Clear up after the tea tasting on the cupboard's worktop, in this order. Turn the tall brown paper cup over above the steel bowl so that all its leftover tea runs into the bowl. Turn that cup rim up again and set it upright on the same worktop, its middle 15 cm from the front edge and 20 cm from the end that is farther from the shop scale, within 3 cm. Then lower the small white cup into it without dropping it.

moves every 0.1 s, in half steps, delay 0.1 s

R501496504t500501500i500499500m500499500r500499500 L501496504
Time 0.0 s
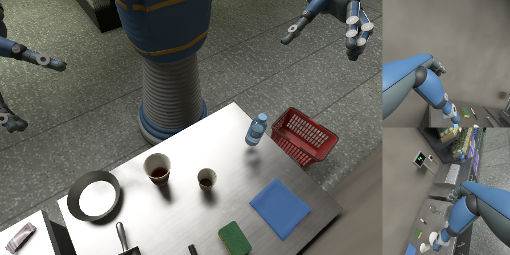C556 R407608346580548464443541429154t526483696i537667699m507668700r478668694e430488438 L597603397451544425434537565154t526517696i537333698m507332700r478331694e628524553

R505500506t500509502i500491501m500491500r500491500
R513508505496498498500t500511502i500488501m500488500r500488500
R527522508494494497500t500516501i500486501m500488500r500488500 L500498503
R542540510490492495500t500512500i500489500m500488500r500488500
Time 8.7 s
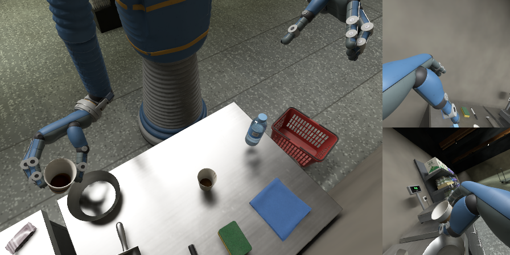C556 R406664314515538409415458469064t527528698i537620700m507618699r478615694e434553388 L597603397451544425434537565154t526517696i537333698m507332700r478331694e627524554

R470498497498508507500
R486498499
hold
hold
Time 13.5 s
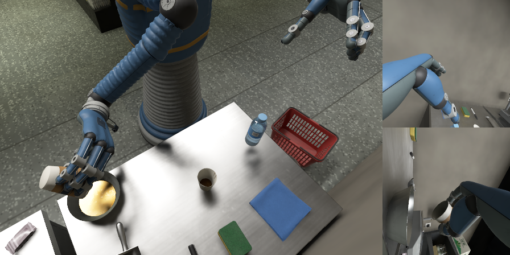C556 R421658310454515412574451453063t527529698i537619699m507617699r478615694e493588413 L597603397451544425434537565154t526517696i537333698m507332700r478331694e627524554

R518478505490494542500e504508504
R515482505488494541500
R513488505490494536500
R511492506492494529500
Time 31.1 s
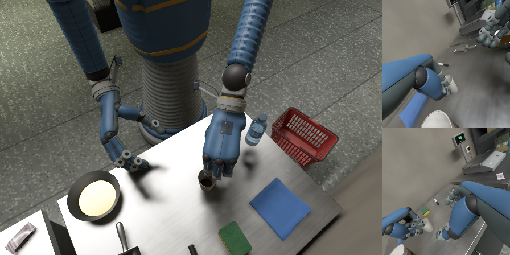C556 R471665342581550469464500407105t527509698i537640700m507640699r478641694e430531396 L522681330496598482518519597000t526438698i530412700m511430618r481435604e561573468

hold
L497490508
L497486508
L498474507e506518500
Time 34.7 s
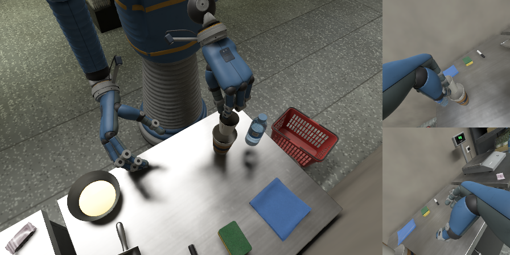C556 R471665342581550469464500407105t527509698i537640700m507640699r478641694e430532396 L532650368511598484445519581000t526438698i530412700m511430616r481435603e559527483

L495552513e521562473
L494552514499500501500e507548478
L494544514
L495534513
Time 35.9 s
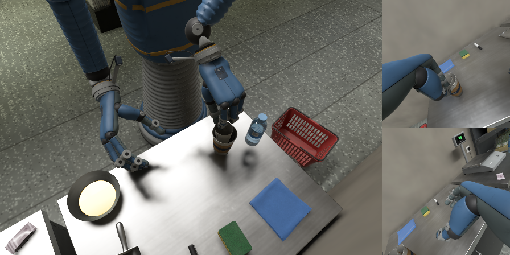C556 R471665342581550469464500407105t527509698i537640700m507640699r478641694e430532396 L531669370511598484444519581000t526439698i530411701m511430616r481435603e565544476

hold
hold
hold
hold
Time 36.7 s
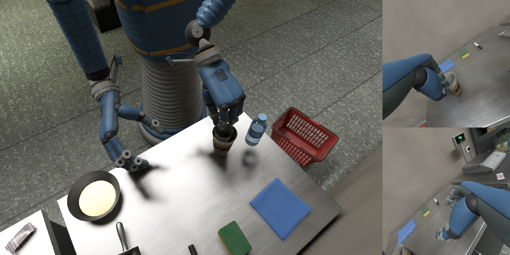C556 R471665342581550469464500407105t527509698i537640700m507640699r478641694e430532396 L531671370511598484444519581000t526440698i530411701m511430615r481434602e565545476

L503522500
L501524501
L501522501
L501520501
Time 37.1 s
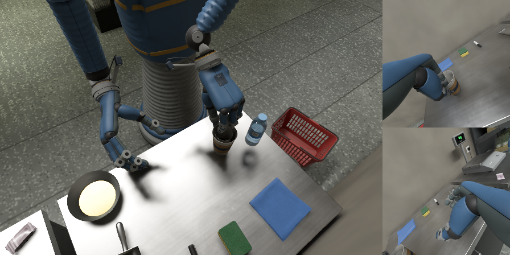C556 R471665342581550469464500407105t527509698i537640700m507640699r478641694e430532396 L531675369511598484445519581000t526440698i530411701m511430615r481434602e564548475

L501516501
L501512501
hold
hold
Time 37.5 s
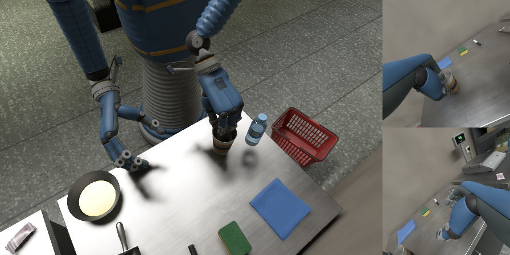C556 R471665342581550469464500407105t527509698i537640700m507640699r478641694e430532396 L531679369510598484444519581000t526440698i530411701m511430615r481434602e564550474

L503496503
hold
hold
hold
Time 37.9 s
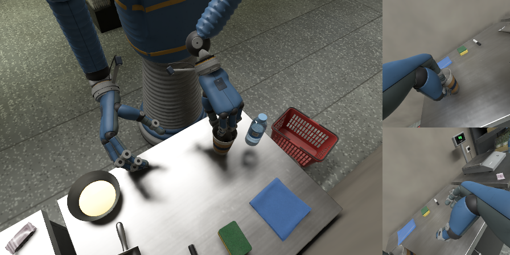C556 R471665342581550469464500407105t527509698i537640700m507640699r478641694e430532396 L532679369511598484444519581000t526440698i530411701m511430615r481434602e564550473

hold
hold
hold
hold
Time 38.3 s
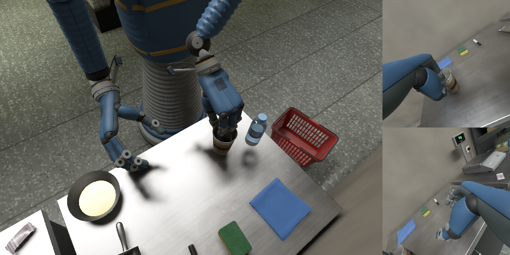C556 R471665342581550469464500407105t527509698i537640700m507640699r478641694e430532396 L532679369511598484444519581000t526440698i530411701m511430615r481434602e564550473

Lt500499500i500501500
Lt500501500i500499500
Lt500502500i500498500
Lt500503500i500497500
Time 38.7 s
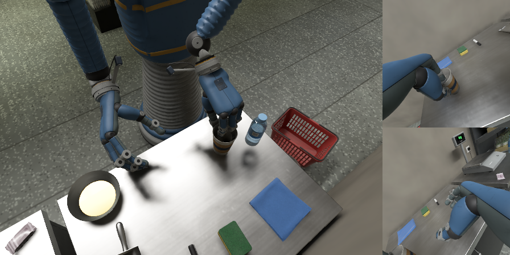C556 R471665342581550469464500407105t527509698i537640700m507640699r478641694e430532396 L532679369511598484444519581000t526440698i530411701m511430615r481434602e564550473

Lt500504500i499496500
Lt500505500i499495500m500500502r500500502
Lt500503500m500500503r500501503
Lm500500503r500501503
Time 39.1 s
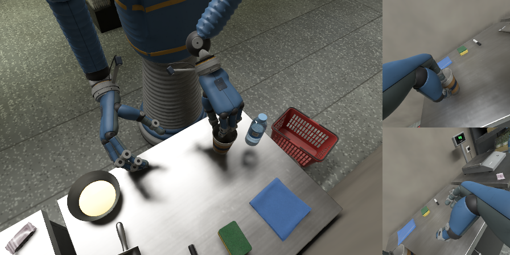C556 R471665342581550469464500407105t527509698i537640700m507640699r478641694e430532396 L532679369511598484444519581001t526445698i529406701m511430615r481434602e564550473

Lm500500502r500501502
Lm500500502r500500502
L500492503t501503500i500497500e502514496
L500484503i500497499e504510499
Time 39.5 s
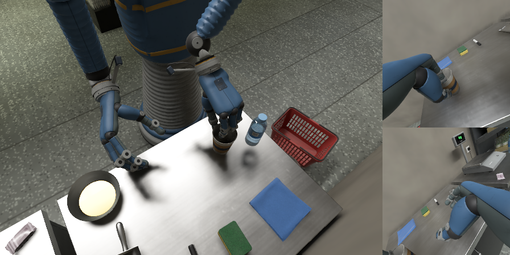C556 R471665342581550469464500407105t527509698i537640700m507640699r478641694e430532396 L532679369511598484444519581003t526446698i529404701m511430619r481436606e564550473

L500472506
L498460507
L497444508
L497432508t500501499i500498500
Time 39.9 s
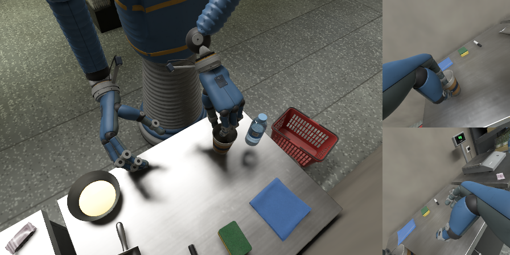C556 R471665342581550469464500407105t527509698i537640700m507640699r478641694e430532397 L532675369511598483444520581007t527449698i529402700m511430620r481435606e565548475

L498420510499500501500t500510499i499490500e508462517
L498412513494500500500t500514500i498486500e512458522
L499410520487500501500e515454525
L500408527482500501500e514450530
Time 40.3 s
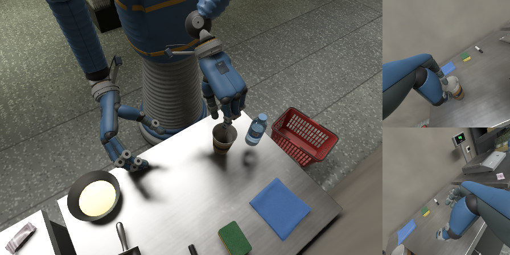C556 R471665342581550469464500407105t527509698i537640700m507640699r478641694e430532396 L531661370510598481445521580020t527457698i528393700m511430620r481435606e566538479

L503408536473500500500e517450533
L502414547467500500500t500501500e517456533
L502422555462498500500e519464529
L500432562460498501500
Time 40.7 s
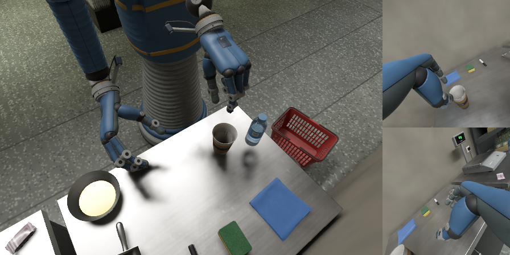C556 R471665342581550469464500407105t527509698i537640700m507640699r478641694e430532396 L531643375510593464445535576028t526463698i527388700m511430620r481435606e570527487

L500444559465498500500
L501456554470500500500
L500470541480500499500
L500480530487498501500
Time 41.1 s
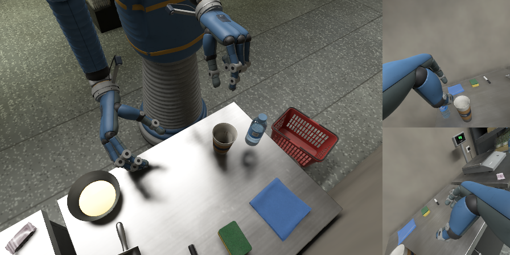C556 R471665342581550469464500407105t527509698i537640700m507640699r478641694e430532396 L531631385510581442444553564028t526463698i527388700m511430620r481435606e573522491

L502488517494498500500
hold
L501498504
hold
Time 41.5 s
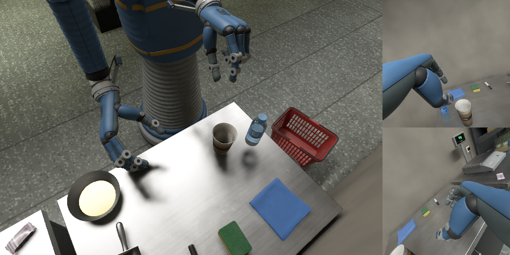C556 R471665342581550469464500407105t527509698i537640700m507640699r478641694e430532396 L531628388510577437444557560028t526463698i527388700m511430620r481435606e573521492

hold
hold
hold
hold
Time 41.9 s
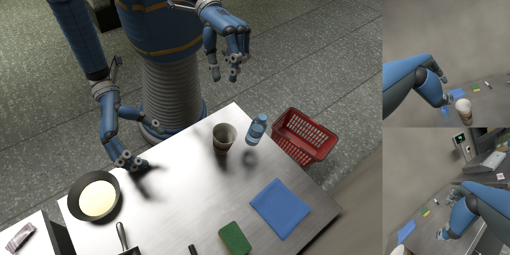C556 R471665342581550469464500407105t527509698i537640700m507640699r478641694e430532396 L531628388510577437444557561028t526463698i527388700m511430620r481435606e573521492

hold
hold
hold
hold
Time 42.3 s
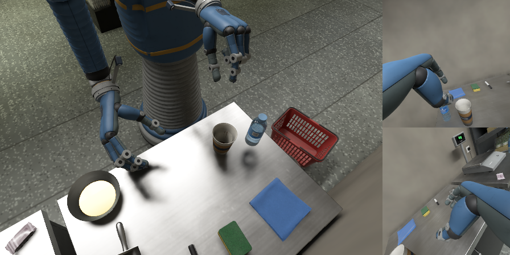C556 R471665342581550469464500407105t527509698i537640700m507640699r478641694e430532396 L531628388510577437444557561028t526463698i527388700m511430620r481435606e573521492

hold
hold
hold
hold
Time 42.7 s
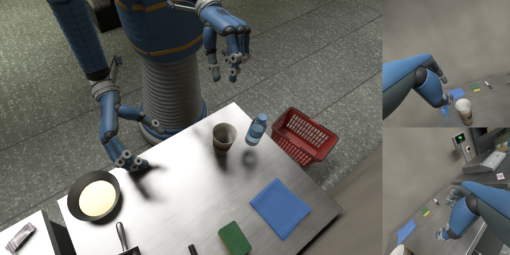C556 R471665342581550469464500407105t527509698i537640700m507640699r478641694e430532396 L531628388510577437444556561028t526463698i527388700m511430620r481435606e573521492

hold
hold
hold
hold
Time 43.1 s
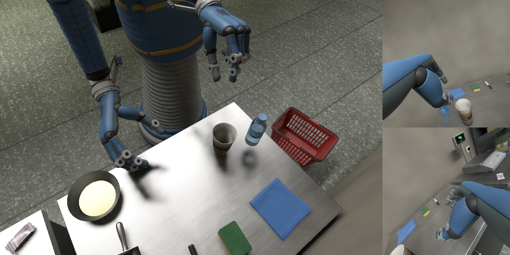C556 R471665342581550469464500407105t527509698i537640700m507640699r478641694e430532396 L531628388510577437444556561028t526463698i527388700m511430620r481435606e573521492

done
